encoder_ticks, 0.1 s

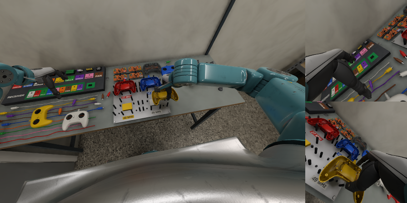R joints 67 42 -73 130 39 -97 80, 424 -138 106, -12 0 -99, 99 -2 -12, 39, tips 15 10 124, 15 84 126, 6 44 64. L joints 37 55 -21 109 47 -78 28, 529 360 142, 0 0 -100, -100 0 0, 96, tips 15 12 123, 21 -106 124, 4 -106 125. Torso joints 291. Base. Camera 140 -13 530, 50 -10 -86, -19 -98 0
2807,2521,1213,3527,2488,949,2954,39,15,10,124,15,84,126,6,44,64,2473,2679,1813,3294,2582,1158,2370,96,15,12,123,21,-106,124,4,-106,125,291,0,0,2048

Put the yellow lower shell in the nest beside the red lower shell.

2819,2388,1185,3478,2440,885,3007,24,16,19,124,16,73,125,6,45,62,2472,2679,1814,3293,2582,1160,2369,96,15,12,123,21,-106,124,4,-106,125,292,0,0,2048
